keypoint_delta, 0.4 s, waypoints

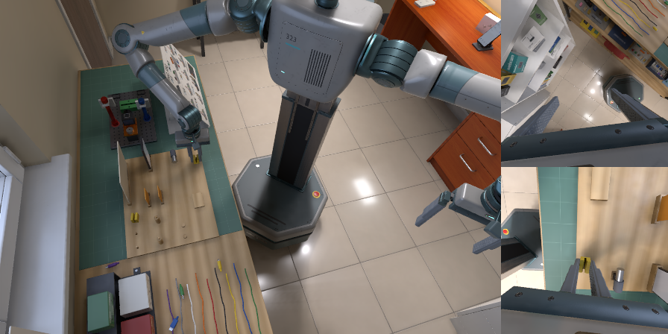R -177 1122 762, 0 100 0, -99 0 -17, 23. L 520 710 280, 0 100 0, -87 0 48, 128. Base. Camera 1928, 4 84 54, 100 -5 0

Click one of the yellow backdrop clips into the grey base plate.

R372429566479499489524499511 L500500501500499500500499500 B500500500
